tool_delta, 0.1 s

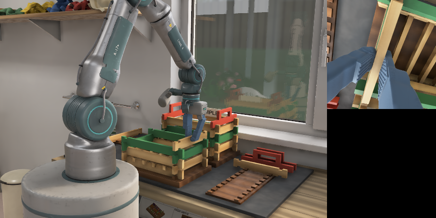R 102 363 1314, -1 100 0, -79 -1 61, 11. Base. Camera 526, 0 18 98, 100 -1 0

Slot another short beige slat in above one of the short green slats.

R500500507499499500489 B500500500
